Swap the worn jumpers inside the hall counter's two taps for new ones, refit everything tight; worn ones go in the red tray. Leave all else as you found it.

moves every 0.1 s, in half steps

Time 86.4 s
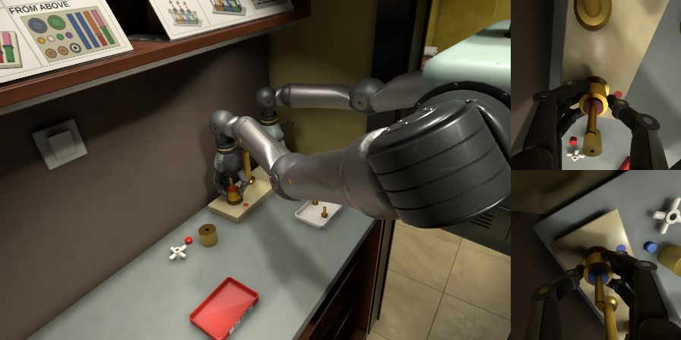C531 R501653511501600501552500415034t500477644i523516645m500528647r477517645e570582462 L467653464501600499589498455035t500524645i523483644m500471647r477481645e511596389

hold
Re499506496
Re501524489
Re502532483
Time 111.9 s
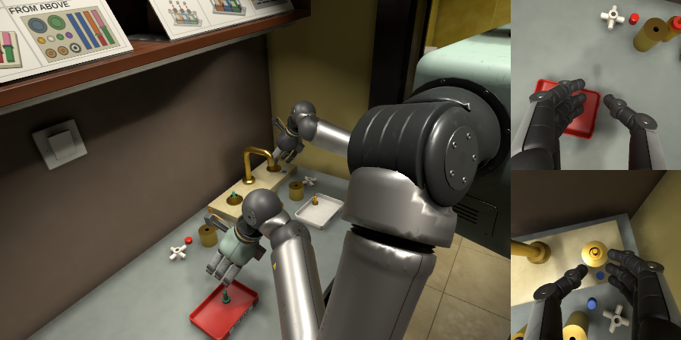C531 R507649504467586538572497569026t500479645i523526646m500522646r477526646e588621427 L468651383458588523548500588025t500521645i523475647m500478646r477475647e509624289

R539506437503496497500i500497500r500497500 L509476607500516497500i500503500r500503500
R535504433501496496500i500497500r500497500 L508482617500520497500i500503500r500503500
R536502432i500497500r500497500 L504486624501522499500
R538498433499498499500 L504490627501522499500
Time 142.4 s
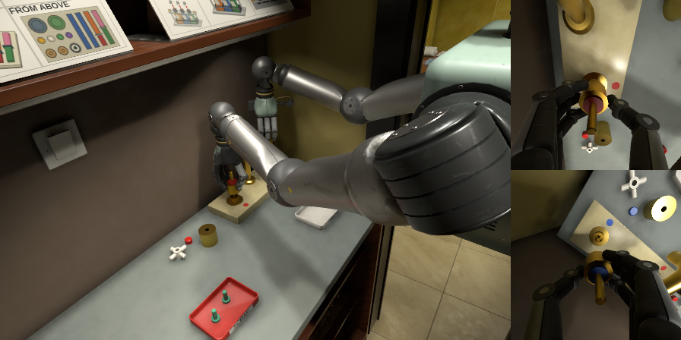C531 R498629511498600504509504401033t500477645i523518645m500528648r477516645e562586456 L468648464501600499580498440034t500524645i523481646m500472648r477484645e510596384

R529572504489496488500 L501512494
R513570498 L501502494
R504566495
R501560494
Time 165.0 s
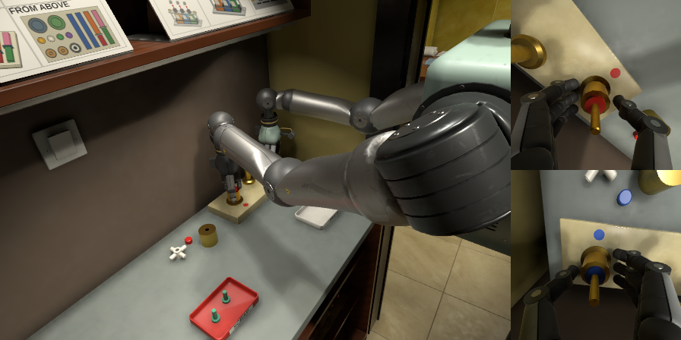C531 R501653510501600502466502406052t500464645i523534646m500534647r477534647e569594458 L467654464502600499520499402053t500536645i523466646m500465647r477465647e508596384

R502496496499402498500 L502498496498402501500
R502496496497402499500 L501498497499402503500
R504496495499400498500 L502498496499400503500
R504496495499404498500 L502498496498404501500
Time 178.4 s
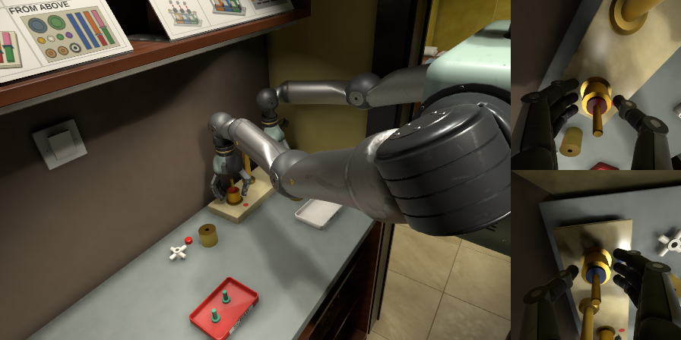C531 R501654510501600502578500437053t500464645i523534647m500535647r477534647e568580465 L467654464502600500599498488052t500536645i523466647m500465646r477465646e511593387

hold
R501498494t500503500i500496500m500496500r500497500 Lt500497500i500503500m500503500r500503500
Rt500507500i500493500m500493500r500493500 Lt500493500i500507500m500507500r500507500
Rt500510500i500490500m500490500r500490500 Lt500490500i500510500m500510500r500510500
Rt500512500i500489500m500489500r500489500 L501498494500502500500t500488500i500511500m500511500r500511500
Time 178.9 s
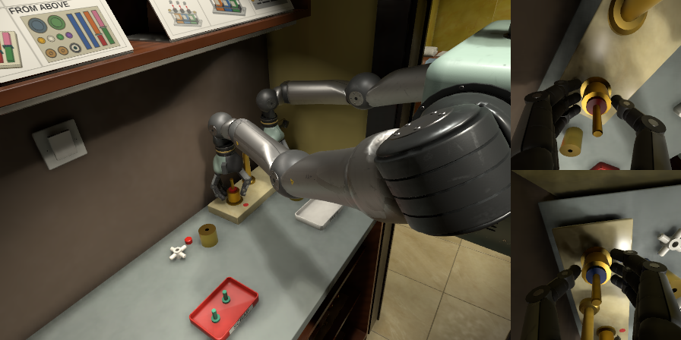C531 R501654510501600502578500437042t500469645i523528647m500529647r477528647e568579465 L467654464502600500599498487042t500531645i523472647m500471646r477471647e511593387

Rt500512500i500489500r500489500 Lt500488500i500511500m500511500r500512500
R504496495500506500500t500502499i500500499m500498499r500501500 L501498494500504500500t500497499i500499500m500501500r500499500
R504498495500526500500t500507497i500501499m500494498r500501499 L499498496500526500500t500493497i500499499m500504498r500499499
R504498495501550502500t500513495i500499498m500491497r500499498 L498500494501550502500t500487495i500501498m500508497r500501498
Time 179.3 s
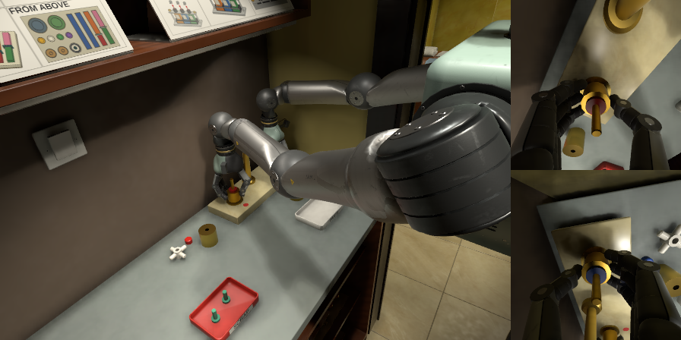C531 R501654510501600501572500430037t500473645i523522646m500527647r477523646e568580465 L467654464502600499598498478037t500528645i523477646m500473647r477477646e511593387

R503496493501574502500t500509497i500499499m500494498r500499499e503524491 L500498493503574501500t500486495i500504498
R503496493501592502500t500506499i500499500m500493499r500499500 L498496494502592499500t500485496i500506499m500510498r500505499
R503496493501598502500t500507498i500499500m500492498r500499500 L497496495502598499500
R503496493503600501500t500509498i500498500r500498500 L497496495503600501500r500503500
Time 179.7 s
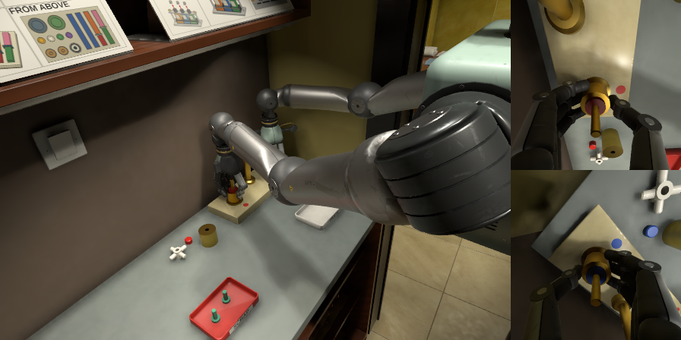C531 R501654510501600501515501401035t500474645i523521645m500526647r477521645e569586463 L467655464502600499565498424034t500526644i523483645m500473647r477481645e510596385

R503496493503598501500t500511497i500497500m500491498r500497500 L497496495503600501500
R503496493501598502500t500513497e501536477 L497496495502600499500
R503496493501598502500t500514495i500497499m500490497r500497499 L497496495502600499500m500512497
R502496492503598501500m500489497 L498496497502598499500
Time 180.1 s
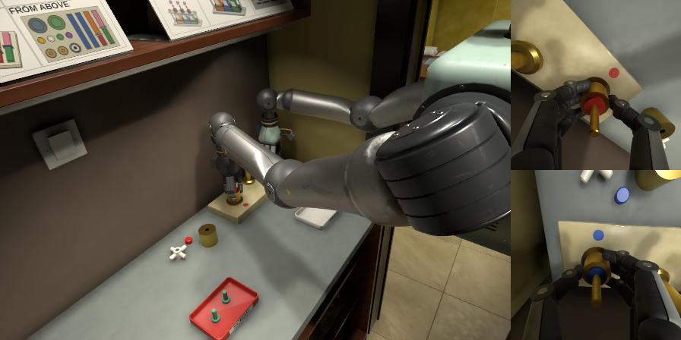C531 R501654511501600501444502417035t500475645i523518645m500527647r477518645e570595458 L467655464501600499495499400034t500525645i523484645m500473647r477482645e508596384

R502498492503600501500t500515495i500497499m500487497r500497499 L498496497502600499500t500486496i500502500m500514497r500503500
R500496493501598502500 L498496497502600499500
R500496493501598502500m500486497 L498496497502600499500
R500496493503598501500 L499496498502600499500
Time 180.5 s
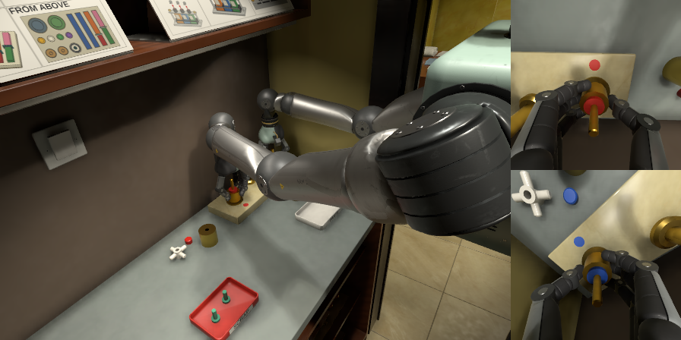C531 R502654510501600501402501478034t500476644i523517645m500527647r477517645e570600454 L466655464501600499429500430034t500524645i523484645m500472647r477482646e504591384

R500496493502600499500 L501496497502602499500e478454510
R498496494502598499500 L501496497502600499500
R498496494503602501500 L501498497502602499500m500516496r500504498
R499496496503598501500 L502498496502598499500
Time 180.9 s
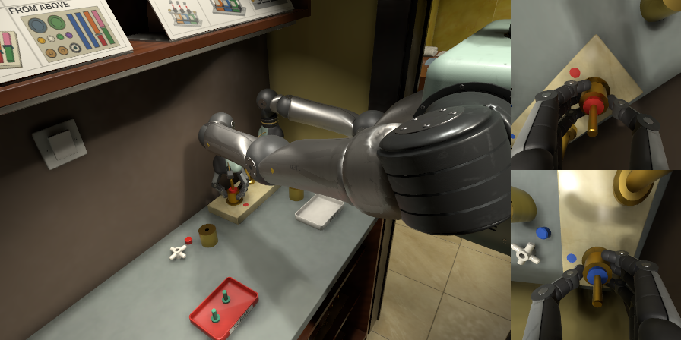C531 R501654510501600501415501552034t500476644i523517645m500528647r477517645e570602451 L466655464501600499400501499034t500524644i523484645m500472647r477482646e499582386

R499496496503582501500 L504496495502582499500
R499496496503564501500 L503496493502564499500
R501496497502536499500 L503498493500536500500
R501496497500512500500
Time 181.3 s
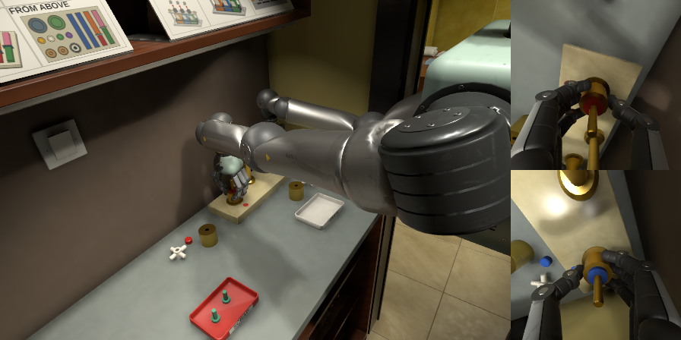C531 R501654510502600501448500585034t500476644i523517645m500528647r477517645e570602451 L466655464501600499411502545034t500524645i523484645m500472647r477482645e498576388

Rt500508498i500499500m500487497r500500501
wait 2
Ri500499500
hold
R499496498
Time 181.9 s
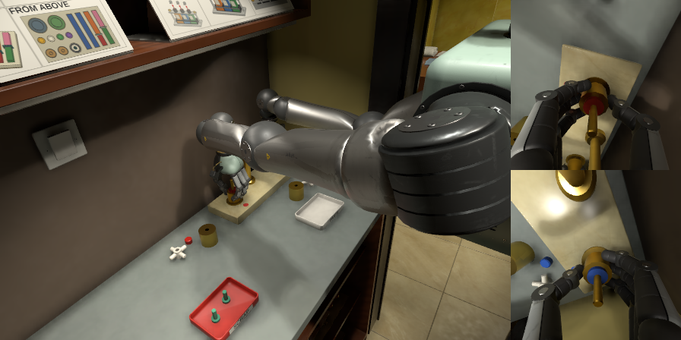C531 R501654510501600501448500586035t500475645i523517645m500528647r477517646e570602451 L466655464501600499411502546034t500524645i523484645m500472647r477482645e498576388

hold
Rt500510497
R501498497t500512496i500499500m500487497r500499499
Rt500514496i500498500
Rt500507499i500499500m500493499 Lt500493498m500508498r500502499
Rt500499500i500501500m500499500r500500501 Lt500499500i500500501m500501500r500501500
Rm500501500r500501501 Lt500501500i500499500m500499500r500499500
Rt500499500r500502501
Ri500502500m500501500r500502500 Lt500501500i500498500m500499500r500499500
Rt500499500i500502500m500501500r500502500 Li500498500m500499500r500498500
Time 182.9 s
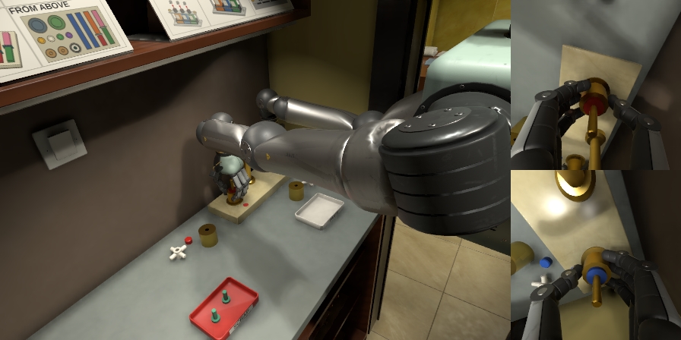C531 R501654510501600501448500586038t500473645i523518645m500529648r477518646e569602451 L466655464501600499411502546038t500526645i523484645m500470647r477480645e498576388

R501496497500486500500t500495500i500506500m500505500r500506500 L503496493500486500500t500505500i500494500m500495500r500494500
R502496499500462500500t500491499i500512500m500507499r500513500 L503496493500462500500t500510500i500487501m500493500r500487501
R503498498500438500500t500490499i500514501m500507499r500514500 L504496495501436502500t500511500i500485501m500493499r500487501e505526494
R503498498499418498500t500494499m500504499 L505496494501414502500t500507500i500488501m500496499
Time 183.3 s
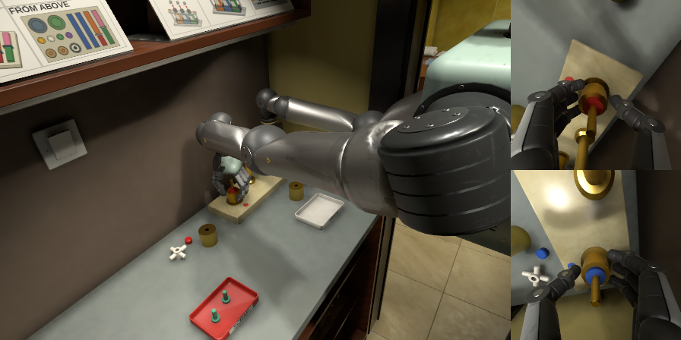C531 R501654510501600501427500569051t500466645i523528645m500534647r477529646e570602451 L466655464501600499402501520051t500533645i523473646m500464647r477470646e499579387

R502498499499406498500t500498500i500506501m500501500r500506501 L505498494500404500500t500503500m500499499
R502496499499402498500m500499500 L504498495500400500500m500502500
R502498496499404498500 L504498495498400501500
R502498496497406499500 L504498495498402501500i500499500
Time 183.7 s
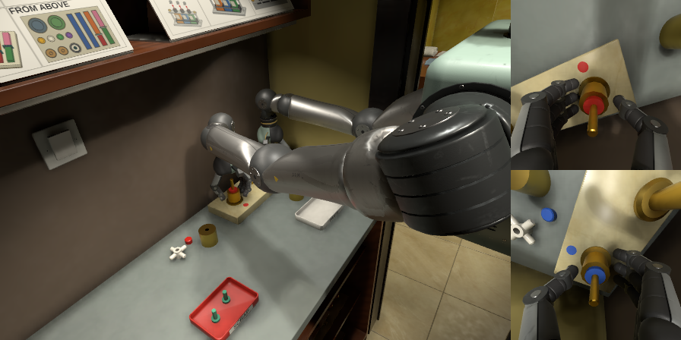C531 R501654510502600502400502503054t500464645i523534646m500535647r477535647e570600453 L466655464501600499415501448054t500536645i523466646m500464647r477466646e502588385

R502498499497404499500 L504496495500400500500
R502496499498402501500 L502498496500400500500
R502496496500404500500 L502498496498402501500
R501496494499404498500 L502496496498402501500
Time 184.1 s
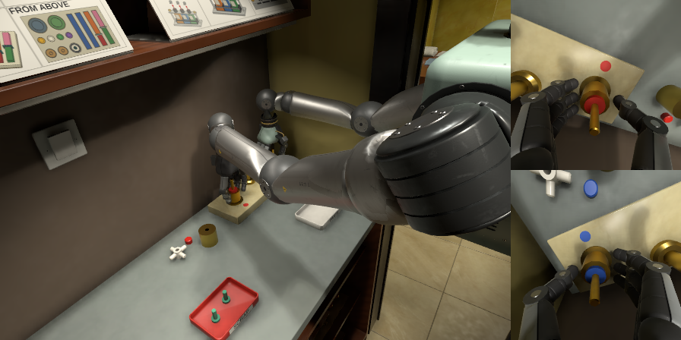C531 R501654510501600502425502434054t500464645i523534646m500535647r477535647e570596456 L466655464502600499475500403053t500536645i523466646m500465647r477466646e506594384

R502498496499404498500 L502498496498402501500
R503496498497404499500 L502498496498402501500
R502496496497402499500 L502498496498400501500
R502496496499404498500e495460521 L502498496498400501500
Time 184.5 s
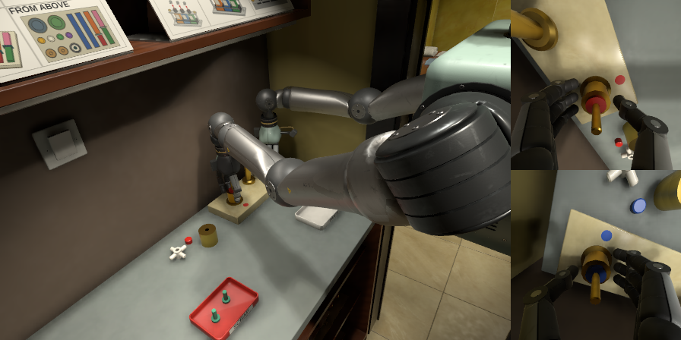C531 R500654510501600502489502401054t500464645i523534646m500535647r477535647e569588462 L467655464502600499549498413053t500536645i523466646m500465647r477466646e509596384

R504498495499412498500 L501498494498408501500
R504496495499428498500 L502496496501426502500
R502494496500452500500 L502498496501450502500
R504496495500480500500
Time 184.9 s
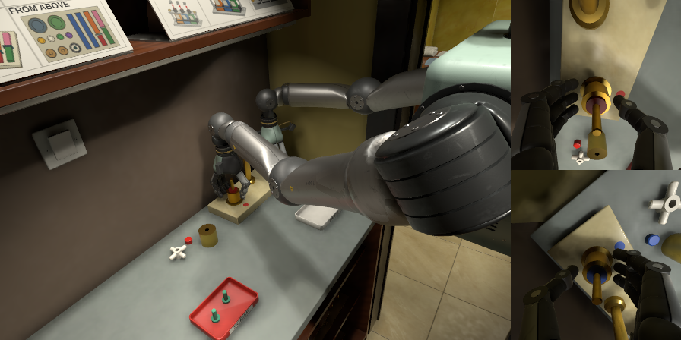C531 R501654511501600502542501409054t500464645i523534646m500535647r477535647e568582464 L467655464502600500588499453053t500536645i523466646m500465647r477466646e511596385

L499498496500496500500
hold
hold
hold
hold
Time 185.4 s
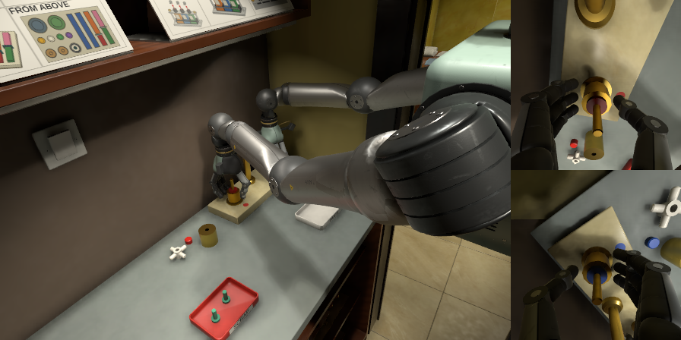C531 R501654511501600502544501410054t500464645i523534646m500535647r477535647e568582464 L467655464502600500589498454053t500536645i523466646m500465647r477466646e511595385

R504496492
hold
R503498493
hold
hold
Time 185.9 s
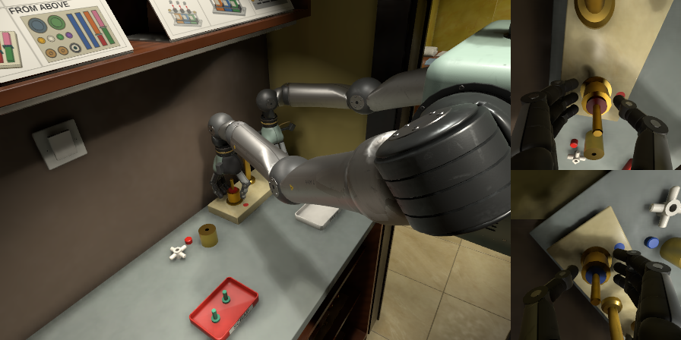C531 R501654510501600502544501410054t500464645i523534646m500535647r477535647e568583464 L467655464502600500589498454053t500536645i523466646m500465647r477466646e511595385

Rt500502500i500498500m500498500r500498500 Lt500498500i500502500m500502500r500502500
Rt500505500i500495500m500495500r500494500 Lt500495500i500505500m500505500r500505500
Rt500508500i500492500m500491500r500491500 Lt500491500i500508500m500508500r500508500
Rt500511500i500490500m500489500r500489500 L501496494500502500500t500489500i500511500m500511500r500510500
R504496495500502500500t500512500i500488500m500488500r500489500 Lt500488500i500512500m500512500r500512500
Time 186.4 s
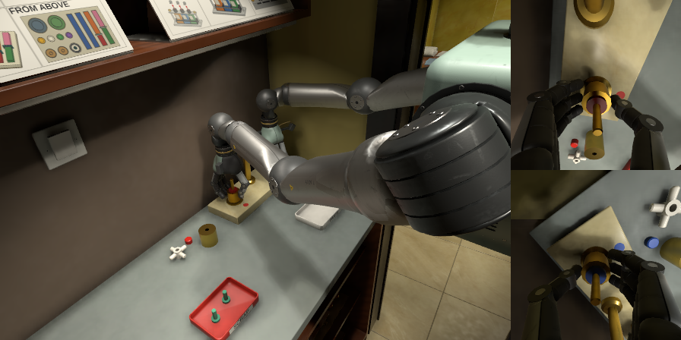C531 R501654510501600502543501410037t500472645i523525647m500526647r477525647e568583464 L467655464502600500588498453037t500528645i523475647m500474647r477475647e511595385

R504496495500506500500t500511500i500494500m500493500r500494500 L502498496500504500500t500497500i500501500m500501500r500501500
R502496496501524502500t500499500i500495500m500500499r500494500 L502498496500524500500t500488496i500502499m500505498r500503499
R504498495501544502500t500507498i500498499m500494498r500497499 L499498496500548500500t500476489i500508496m500512495r500508496
R503498493500566500500t500520492i500491497m500486495r500491496 L499498496501572502500t500468484i500514495m500518494r500514495
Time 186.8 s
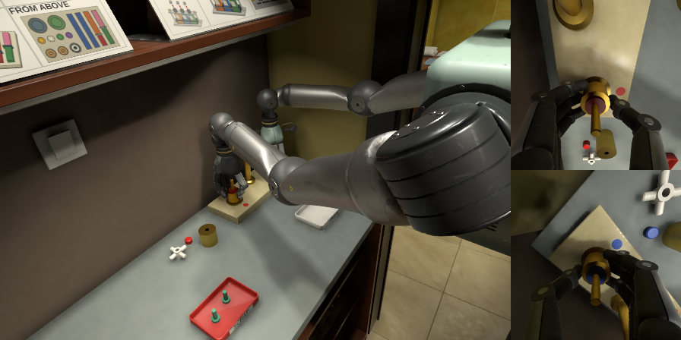C531 R501654510501600502520501402035t500474645i523519646m500526647r477518646e569584464 L467655464502600499573498432033t500524644i523482644m500473646r477482644e510596385

R503498493500582500500t500532486i500486495m500480494r500486494 L498498497503586501500
R503498493503586501500t500534483i500486495m500478493r500485494e501534480 L496496498502592499500t500469485i500510497m500524493r500510497
R502496492503588501500t500534483m500476492 L496496498502596499500
R502496492501590502500 L498496497502598499500
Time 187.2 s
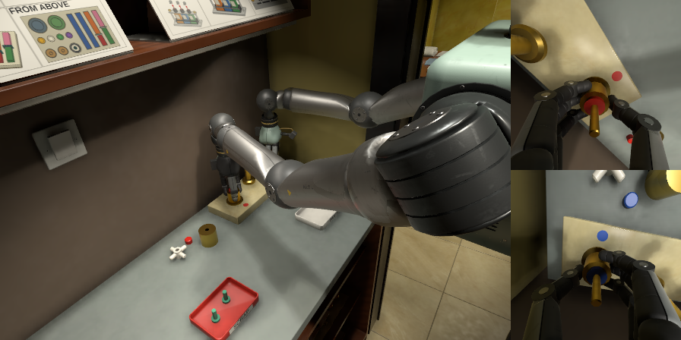C531 R501654511501600501456502410032t500476645i523513644m500526647r477514645e569591460 L467655464501600499513499401032t500523644i523485644m500473646r477485644e508597384

R502496492501590502500 L498496497502594499500
R500496493503590501500 L498496497502580499500
R500496493503588501500 L499496498502562499500
R500496493503574501500 L501496497500554500500
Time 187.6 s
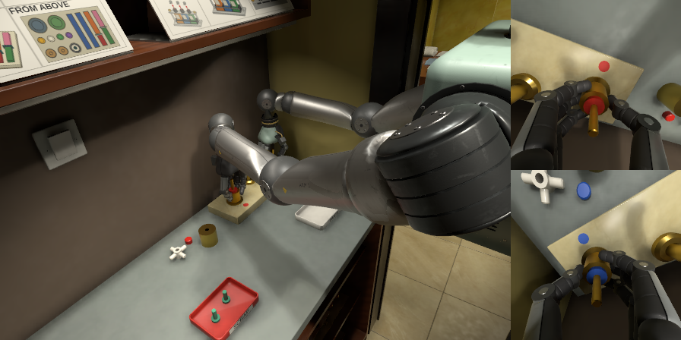C531 R501654510501600501410502457032t500476645i523513644m500526647r477515645e570597455 L466655464501600499459500409032t500523644i523485644m500473647r477485644e506594384

R500496493503558501500 L501496497500552500500
R500496493502554499500 L501496497500554500500
R500496493502554499500 L501496497500552500500
R500496493503550501500 L501496497500540500500
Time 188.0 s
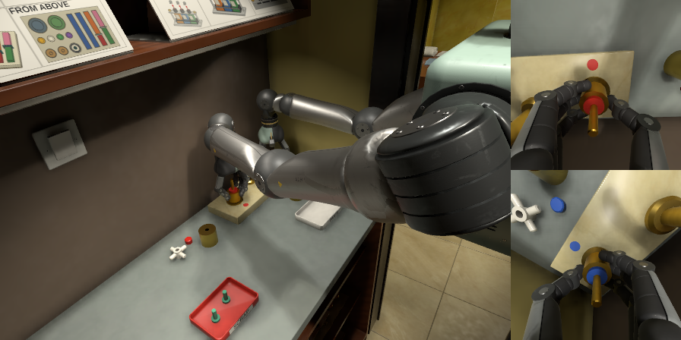C531 R501654510502600501400502496032t500476645i523513644m500526647r477515645e570600453 L466655464501600499428500431032t500523644i523484644m500473647r477485644e503590384

R500496493503550501500 L502496496502530499500
R499496496500540500500 L502496496502524499500
R499496496500528500500 L502496496500524500500
R501496494502524499500 L502496496501524502500
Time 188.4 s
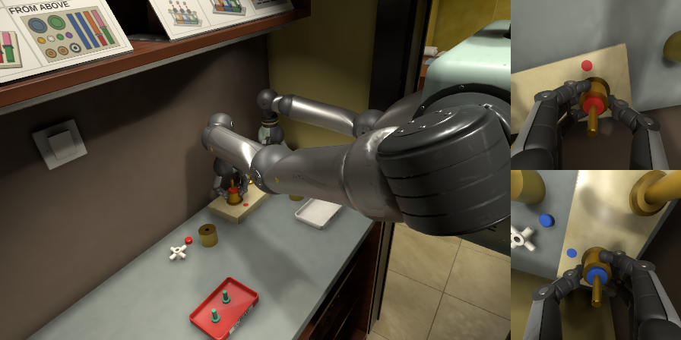C531 R501654510501600501403501524032t500476644i523513644m500526647r477515645e570601452 L466655464502600499416501445032t500523643i523484644m500473647r477485644e502588385

R501496494502522499500 L502496496501524502500
R499496496502522499500 L502496496500524500500
R499496496502522499500 L502496496500524500500t500471487i500511496m500525492
R499496496502522499500 L502496496500524500500
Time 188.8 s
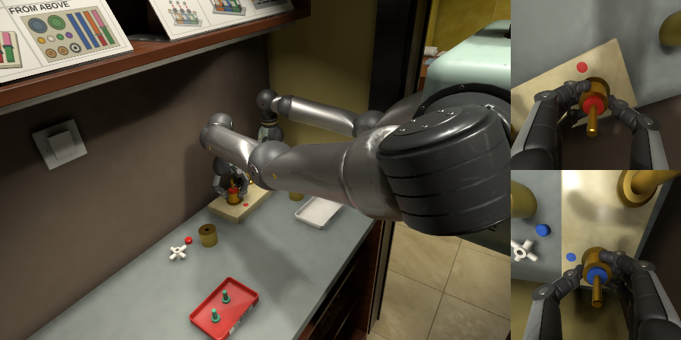C531 R501654510501600501408501539032t500476644i523513644m500526647r477515645e570602452 L466655464502600499409501458032t500522644i523484644m500472647r477485644e501586385

R499496496500522500500 L504496495500524500500
R501496494500516500500 L504496495501520502500
R501496494502510499500 L504496495501514502500
R499496496502508499500 L504496495500510500500
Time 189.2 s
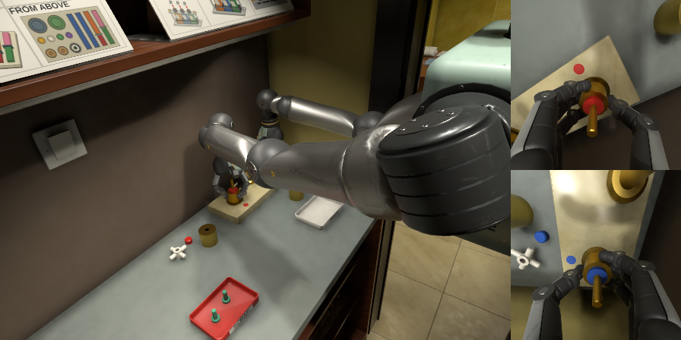C531 R501654510501600501413501550032t500476644i523513644m500526647r477515645e570602451 L466655464501600499404501471032t500522644i523484644m500472647r477485644e500585386

R499496496500508500500 L504496495500510500500
R499496496500508500500 L504496495500510500500
R499496496500508500500 L504496495500510500500
R502498496500498500500 L503498493500498500500
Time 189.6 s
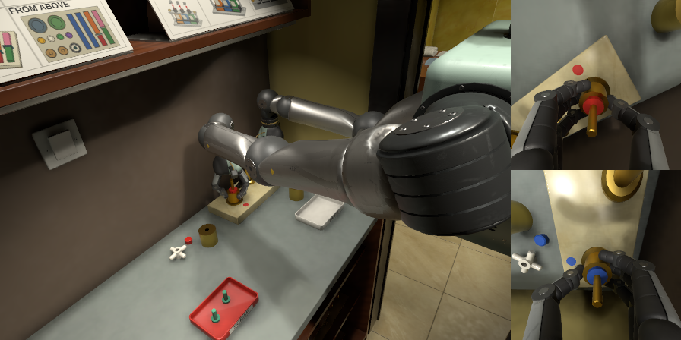C531 R501654510501600501416500554032t500476644i523513644m500526647r477515645e570602451 L466655464502600499403501474032t500522644i523484644m500472647r477486644e500583386

hold
hold
hold
hold
R501498497500510500500
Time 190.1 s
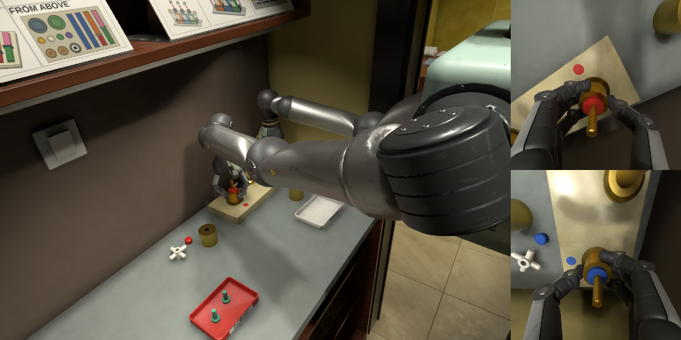C531 R501654510501600501415500553032t500476644i523513644m500526647r477515645e570602451 L466655464502600499404502472032t500522644i523484644m500472647r477485644e500584386

R501498497500520500500
R501498497502522499500
R501498497502524499500
R502498496500524500500
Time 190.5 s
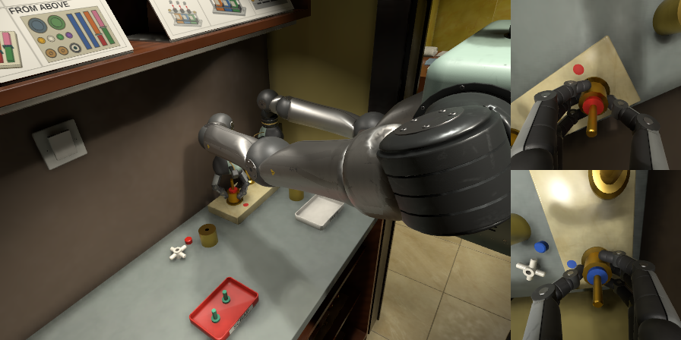C531 R501654510501600501425500566032t500476644i523513644m500526647r477515645e570603451 L466655464502600499404502472032t500522644i523484644m500472647r477485644e500584386

R502498496500524500500
R501498497500522500500
R501498497499520498500 Li500512495m500526491
R502498496499520498500
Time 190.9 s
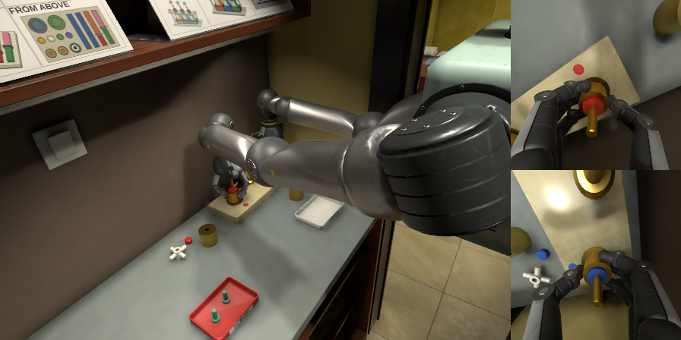C531 R501654510501600500435500576032t500476644i523512644m500527647r477516645e570602451 L466655464502600499404502472032t500522644i523484644m500472647r477485644e500584386

R502498496502522499500
R501498497500494500500 L501498494500500500500
hold
hold
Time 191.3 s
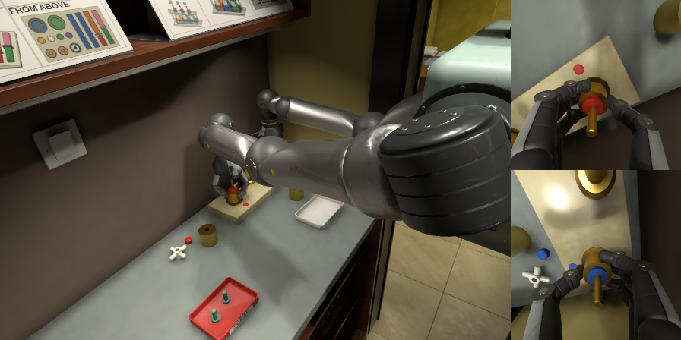C531 R501654510501600501433500575032t500477644i523513644m500527647r477516645e570602451 L466655464502600499404502471032t500522644i523484644m500472647r477485644e500584386

hold
Lt500472488r500510496
Le503504501
Le509520496
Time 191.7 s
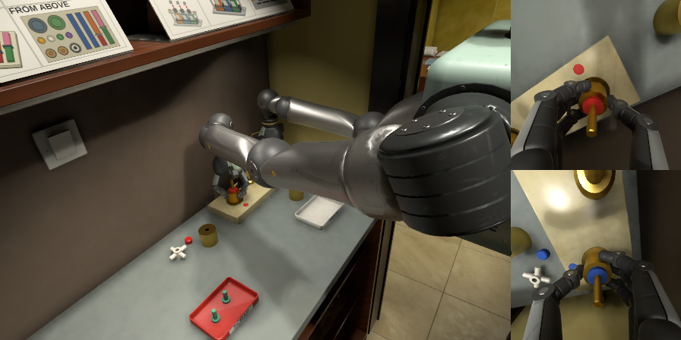C531 R501654510501600501434500575033t500477644i523513644m500527647r477516645e570602451 L466655464502600499404502471032t500522644i523484644m500472647r477485644e500585386

Le515528494
Le517526496
Le515520497
Le513516498
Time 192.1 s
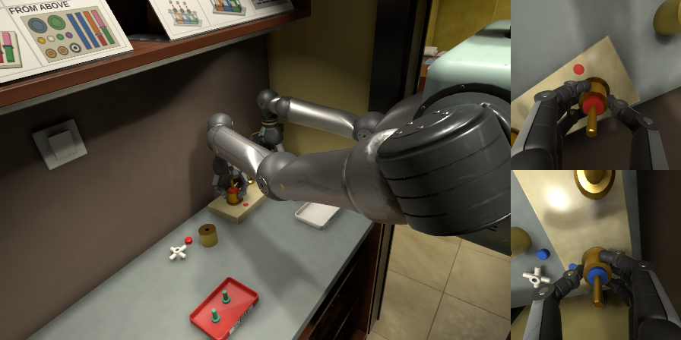C531 R501654510501600501434500575033t500477644i523513644m500527647r477516645e570602451 L466655464502600499404502471032t500522644i523484644m500472647r477485644e504592384

Rt500531486m500477493 Lt500474488m500524492r500509496e512512499
Rt500516495i500496499m500488498r500493498 Lt500487496i500506498m500513497r500505499
Rt500499500i500500501m500500501r500500501 Lt500501500i500500501m500500501r500501500
Ri500501500m500501500r500501500 Li500499500m500499500r500499500
L502498496500500500500
